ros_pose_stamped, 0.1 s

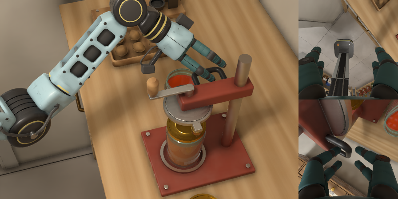R 541 -592 233, 25 -75 -62, 61 62 -50, 29, tips 19 -23 131, 19 23 131, -19 23 131, -19 -23 131. L 461 -92 346, 0 0 -100, 0 -100 0, 112, tips 19 66 131, 19 -66 131, -19 -66 131, -19 66 131. Camera -98 -801 954, 54 30 -78, 49 -87 0
right_pose: {position: {x: 0.5407, y: -0.5920, z: 0.2325}, orientation: {x: 0.248, y: 0.864, z: -0.361, w: 0.248}}
right_gripper: {position: 0.0292}
right_thumb: {thumb_x: 0.0187, thumb_y: -0.0227, thumb_z: 0.1312}
right_index: {index_x: 0.0186, index_y: 0.0227, index_z: 0.1310}
right_middle: {middle_x: -0.0186, middle_y: 0.0229, middle_z: 0.1311}
right_ring: {ring_x: -0.0186, ring_y: -0.0228, ring_z: 0.1311}
left_pose: {position: {x: 0.4606, y: -0.0921, z: 0.3455}, orientation: {x: -1.000, y: -0.001, z: 0.001, w: 0.000}}
left_gripper: {position: 0.1117}
left_thumb: {thumb_x: 0.0186, thumb_y: 0.0661, thumb_z: 0.1310}
left_index: {index_x: 0.0186, index_y: -0.0661, index_z: 0.1310}
left_middle: {middle_x: -0.0186, middle_y: -0.0661, middle_z: 0.1310}
left_ring: {ring_x: -0.0186, ring_y: 0.0662, ring_z: 0.1310}

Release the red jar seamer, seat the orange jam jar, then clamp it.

right_pose: {position: {x: 0.5411, y: -0.5914, z: 0.2313}, orientation: {x: 0.248, y: 0.864, z: -0.361, w: 0.249}}
right_gripper: {position: 0.0223}
right_thumb: {thumb_x: 0.0187, thumb_y: -0.0177, thumb_z: 0.1312}
right_index: {index_x: 0.0186, index_y: 0.0177, index_z: 0.1310}
right_middle: {middle_x: -0.0186, middle_y: 0.0179, middle_z: 0.1311}
right_ring: {ring_x: -0.0186, ring_y: -0.0178, ring_z: 0.1311}
left_pose: {position: {x: 0.4608, y: -0.0920, z: 0.3454}, orientation: {x: -1.000, y: -0.001, z: 0.000, w: 0.000}}
